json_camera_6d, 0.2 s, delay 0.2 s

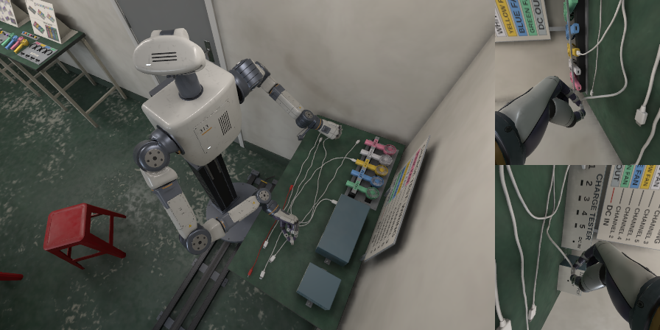R 190 316 1105, 14 99 7, 98 -13 -12, 2, tips 14 35 124, 19 59 126, 6 45 62, -10 43 56, -22 42 51. L 477 -171 1349, 71 -12 69, -59 -63 50, 2, tips 15 -34 124, 16 -57 125, 7 -45 62, -10 -44 56, -22 -42 50. Base. Camera 1214, -11 -50 -86
{"right": {"position": [0.190, 0.316, 1.105], "rotation": [0.110, -0.088, 0.990, 0.984, -0.129, -0.120], "gripper": 0.002, "thumb": [0.014, 0.035, 0.124], "index": [0.019, 0.059, 0.126], "middle": [0.006, 0.045, 0.062], "ring": [-0.010, 0.043, 0.056], "little": [-0.022, 0.042, 0.051]}, "left": {"position": [0.477, -0.171, 1.349], "rotation": [-0.381, 0.765, 0.519, -0.592, -0.633, 0.498], "gripper": 0.002, "thumb": [0.015, -0.034, 0.124], "index": [0.016, -0.057, 0.125], "middle": [0.007, -0.045, 0.062], "ring": [-0.010, -0.044, 0.056], "little": [-0.022, -0.042, 0.050]}, "base": [0.000, 0.000, 0.000]}

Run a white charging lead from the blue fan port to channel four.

{"right": {"position": [0.188, 0.276, 1.123], "rotation": [-0.042, -0.064, 0.997, 0.936, -0.351, 0.017], "gripper": 0.000, "thumb": [0.017, 0.046, 0.121], "index": [0.017, 0.047, 0.121], "middle": [0.006, 0.045, 0.062], "ring": [-0.011, 0.042, 0.056], "little": [-0.021, 0.041, 0.051]}, "left": {"position": [0.469, -0.135, 1.323], "rotation": [-0.530, 0.622, 0.576, -0.319, -0.776, 0.545], "gripper": 0.000, "thumb": [0.016, -0.046, 0.120], "index": [0.018, -0.045, 0.121], "middle": [0.007, -0.045, 0.062], "ring": [-0.010, -0.044, 0.056], "little": [-0.021, -0.042, 0.050]}, "base": [0.000, 0.000, 0.000]}
